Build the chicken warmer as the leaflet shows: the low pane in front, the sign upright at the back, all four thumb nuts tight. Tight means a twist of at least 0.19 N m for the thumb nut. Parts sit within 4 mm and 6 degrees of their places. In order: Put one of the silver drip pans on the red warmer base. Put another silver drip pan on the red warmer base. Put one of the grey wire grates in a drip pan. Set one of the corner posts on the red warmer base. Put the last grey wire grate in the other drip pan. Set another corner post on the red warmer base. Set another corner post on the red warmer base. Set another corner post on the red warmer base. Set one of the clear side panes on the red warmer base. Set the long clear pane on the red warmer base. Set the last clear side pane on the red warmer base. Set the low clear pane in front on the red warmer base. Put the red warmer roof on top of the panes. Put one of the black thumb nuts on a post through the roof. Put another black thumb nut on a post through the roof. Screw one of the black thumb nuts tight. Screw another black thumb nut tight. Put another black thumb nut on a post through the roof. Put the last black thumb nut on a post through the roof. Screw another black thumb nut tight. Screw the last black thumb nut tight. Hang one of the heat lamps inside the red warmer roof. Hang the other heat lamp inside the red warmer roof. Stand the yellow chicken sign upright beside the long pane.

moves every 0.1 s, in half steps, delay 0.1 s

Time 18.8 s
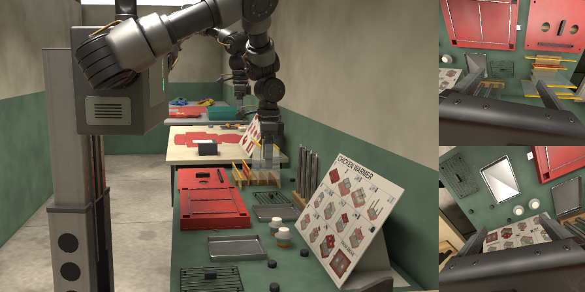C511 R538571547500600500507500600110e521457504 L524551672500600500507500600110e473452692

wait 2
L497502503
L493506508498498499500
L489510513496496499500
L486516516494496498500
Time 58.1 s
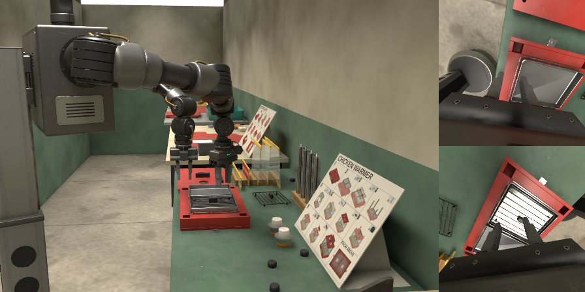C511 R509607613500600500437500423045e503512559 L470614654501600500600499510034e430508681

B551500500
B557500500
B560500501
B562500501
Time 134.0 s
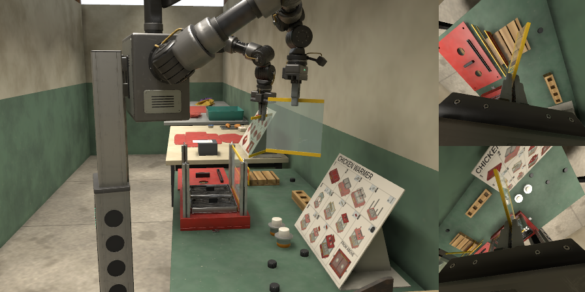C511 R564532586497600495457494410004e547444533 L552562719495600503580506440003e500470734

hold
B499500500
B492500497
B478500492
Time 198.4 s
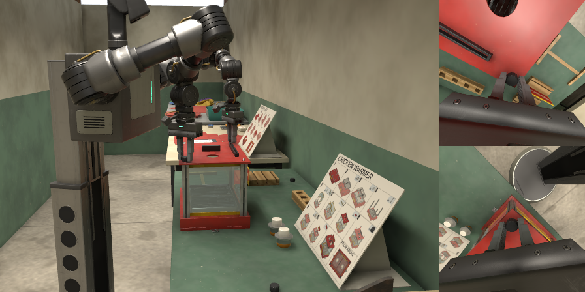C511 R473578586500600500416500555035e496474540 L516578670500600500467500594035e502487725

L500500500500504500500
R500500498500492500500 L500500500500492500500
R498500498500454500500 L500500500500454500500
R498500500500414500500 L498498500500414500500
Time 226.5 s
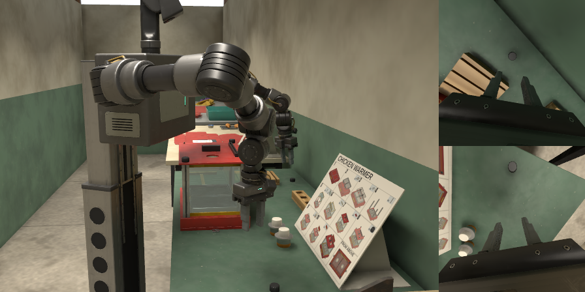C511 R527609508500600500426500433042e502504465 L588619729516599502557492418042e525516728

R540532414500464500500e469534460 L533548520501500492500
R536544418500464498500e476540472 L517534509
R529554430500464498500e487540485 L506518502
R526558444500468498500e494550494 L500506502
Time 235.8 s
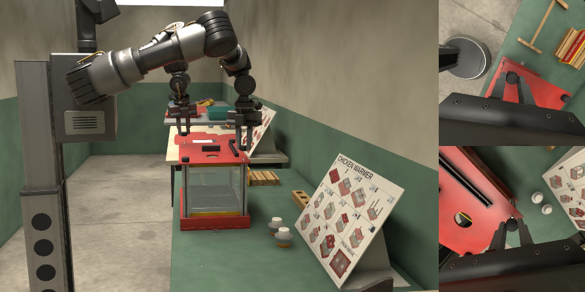C511 R523569591500600500591500458025e499478537 L466569666504598520594490533025e458468703

R500532500499498502500 L500532497499498502500
R500534500 L501532498
R502524501 L503522500500500500500
R498518499 L500518500
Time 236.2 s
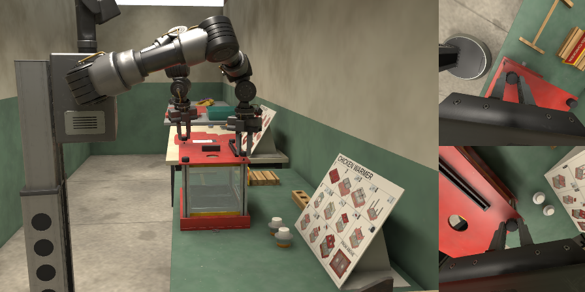C511 R523576591499600500591501458025e501482539 L466575665503598519594491534025e461474702

R498512499 L498512499
hold
L500504500
hold
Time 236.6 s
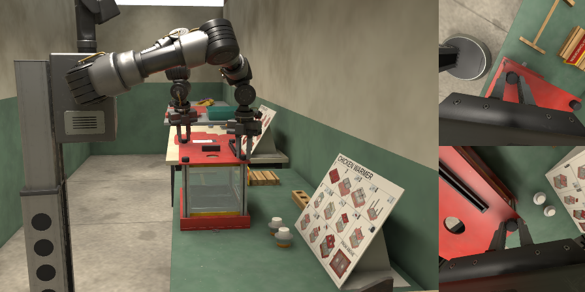C511 R523577591500600500591500458025e501483539 L466577665503598519594490534025e462475702

hold
L500500500
hold
hold
hold
L500500500500500500511
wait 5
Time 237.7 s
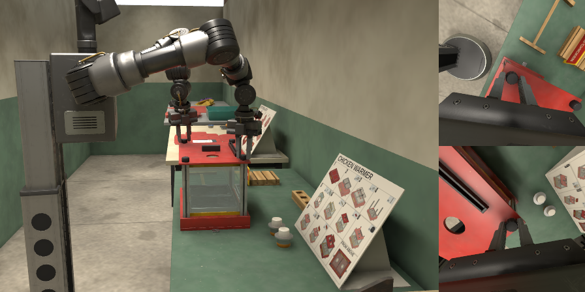C511 R523577591500600500591500458025e501483539 L466577665503598519594491534036e461475702

L500502500497500500500
L499504502492500501500
L499504502486500502500
L499502502479500502500
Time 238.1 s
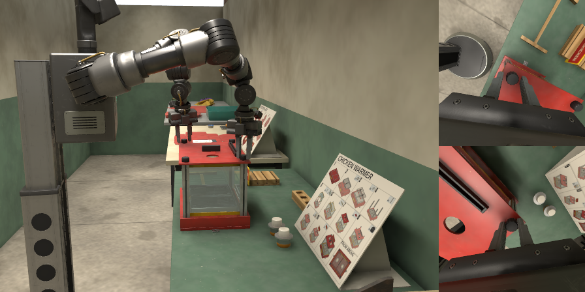C511 R523577591500600500591500458025e501483539 L466577665502599514594493534036e460476707

L500502503478500504500
L500500503480500503500
L500500500487500501500
L500500497494500501500
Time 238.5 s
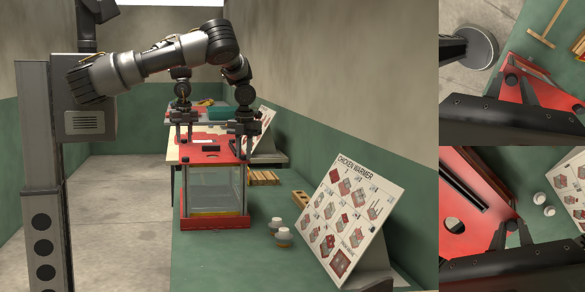C511 R523577591500600499591500458025e501483539 L466577666500600500594500535036e454480718

hold
hold
L500500500500500500464
hold
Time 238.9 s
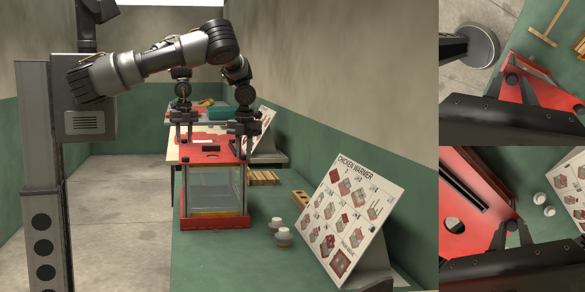C511 R523577591500600500591500458025e501483539 L466577665500600500594500535036e454480718

hold
hold
hold
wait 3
R500500500500538500500 L500500500500544500500
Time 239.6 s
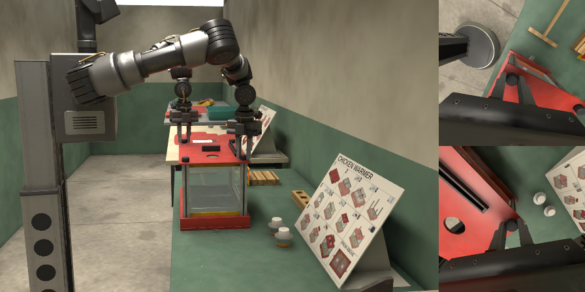C511 R523577591500600500591500458025e501483539 L466577665500600500594500535025e454480718

R500500500500574500500 L500500500500588500500e501498498
R500500500500590500500 L500500500500606500500
R500500500501592498500 L500500500500608500500
R500500500500590500500 L500500500500608500500e500500500
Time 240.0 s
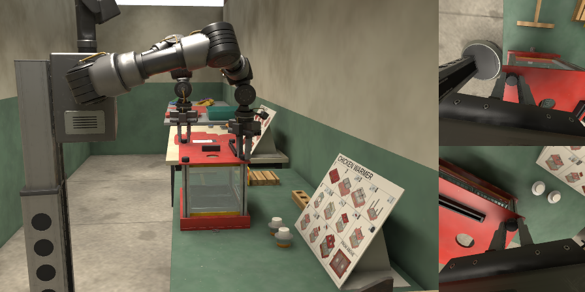C511 R523577591499600500558500419025e502487537 L466577665500600500597500475025e454480718

R500500500500590500500e498496499 L500500500500608500500
R500500500500590500500 L500500500500608500500
R500500500500590500500 L500500500498608499500
R500500500500590500500e500500500 L500500500498606499500e497498500
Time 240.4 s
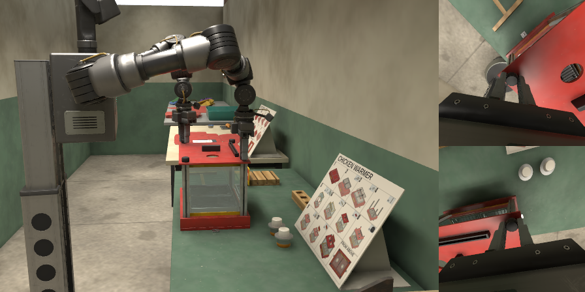C511 R523577591500600500495500400025e503488536 L466577665500600500549500413025e454481718

R500500500500590500500e498490503 L500500500500606500500
R498500499500590500500 L498500499500608500500
R498500499500590500500e500500500 L498500499500608500500
R500500500500590500500 L500500500499608502500
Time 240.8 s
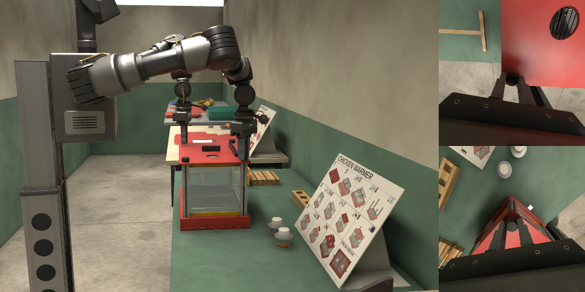C511 R523577591500600501434501425025e502487536 L466577665500600500472500404025e454480718

R500500500500590500500e500502503 L500500500499608502500
R500500500500590500500e498492503 L500500500500606500500
R498500499500590500500 L498500499500608500500
R498500499500590500500e500502500 L498500499499608502500e499498502
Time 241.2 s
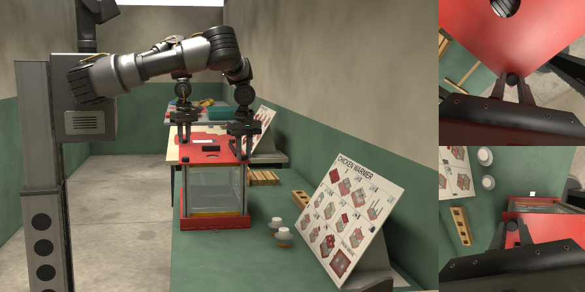C511 R523577591501600500402501482025e502487536 L466577665500600500412500453025e454481718

R501500498500592500500e499496504 L500500500499608502500
R500500500499590502500 L498500499500608500500
R500500500500590500500e502506501 L498500499500608500500
R498500499500590500500e499494502 L500500500499608502500
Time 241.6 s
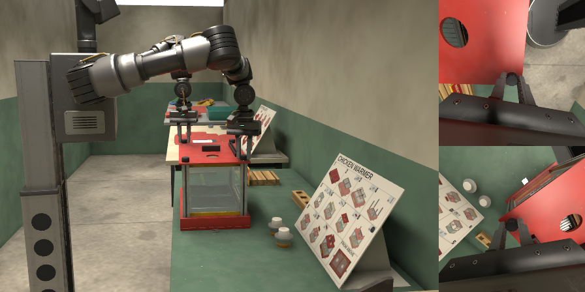C511 R523577591501600500412501547025e503488537 L466578665501600500405500531025e454481718

R498500499500590500500 L500500500499606502500
R498500499500590500500e501510498 L500500500500608500500e500498500
R498500499500584500510 L500500500500600500510
R498500499500554500500 L500500500500562500500
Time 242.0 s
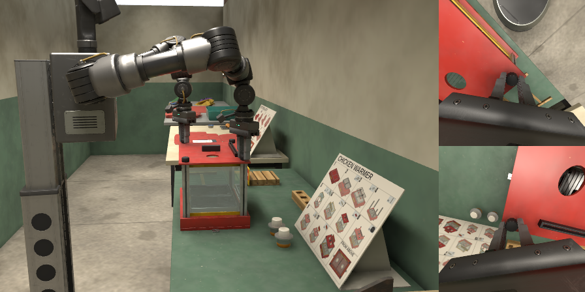C511 R523577591501600500460501591025e503489536 L466578665500600500455500589025e454481719

L500500500500524500500
hold
R500500500500492500500 L498500499500492500500
R500500500500454500500 L498500499500454500500
